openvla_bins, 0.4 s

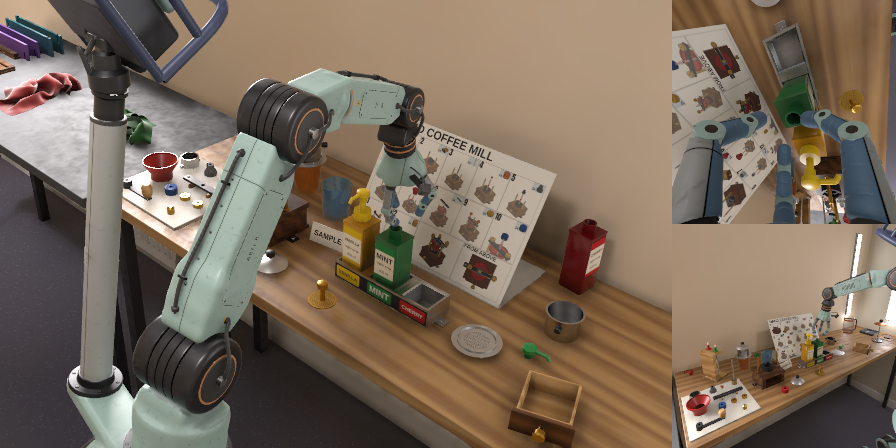R 133 -27 1595, 9 75 66, -99 2 12, 45, tips 0 -31 146, 26 15 147, -26 15 147. Base. Camera 1036, 3 -85 -53

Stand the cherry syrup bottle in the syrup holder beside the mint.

150 136 115 166 149 100 80 128 128 128 128 128 128 128 128 128 128 128 128
